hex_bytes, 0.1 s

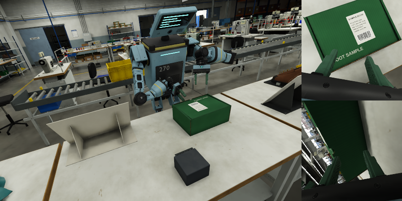R 202 536 1021, 45 45 -77, -12 89 45, 50. L 310 396 949, -12 87 -48, -97 0 25, 60. Base. Camera 636, -5 46 89, 99 12 0

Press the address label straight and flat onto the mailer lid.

8008008008008008008BC7FD7FC7FA80080080073D800800800
